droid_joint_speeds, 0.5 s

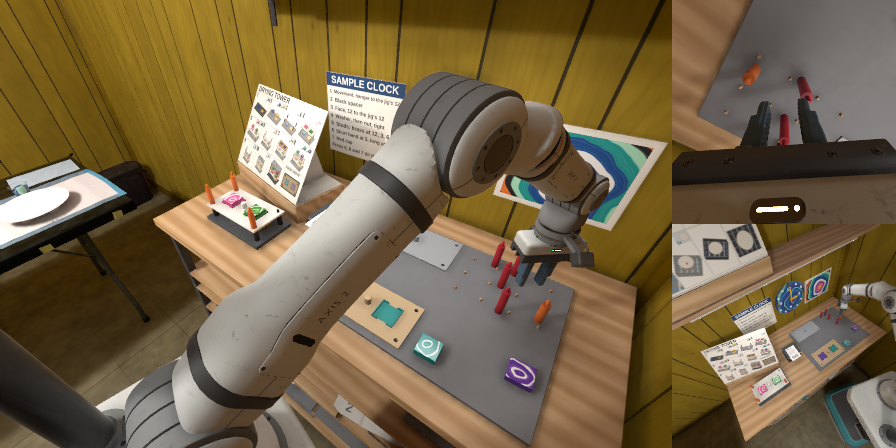R joints 8 47 77 0 56 -62, 701 -85 130, 0 0 -100, -81 58 0, 30. Torso joints 557. Camera 114 -206 660, 46 63 -63, 79 -61 -4

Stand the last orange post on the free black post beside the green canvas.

[0.11, 0.18, -0.28, 0.00, 0.10, -0.08, 0.73, 0.000]
